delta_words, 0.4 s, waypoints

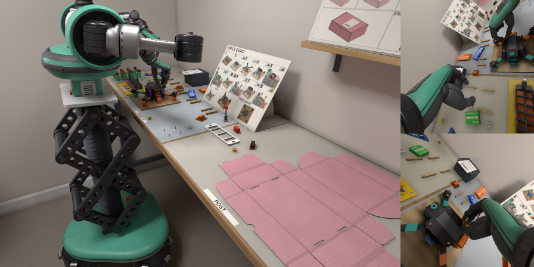R -200 401 1292, 0 100 1, 70 0 72, 7, tips 15 35 124, 23 59 125, 6 55 124, -10 42 56, -22 41 51. L -272 309 1552, 0 100 0, -92 0 39, 21, tips 15 -22 125, 15 -72 125, 6 -43 74, -10 -40 66, -22 -39 60. Base. Camera 494, 0 47 88, 100 1 0

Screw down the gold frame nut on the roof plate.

R up 2 cw 25 close 7t501510497i499495498m500497499r500500500l501499501 L right 0 open 1t500500500i500500500m500500500r500500500l500500500 B500500500
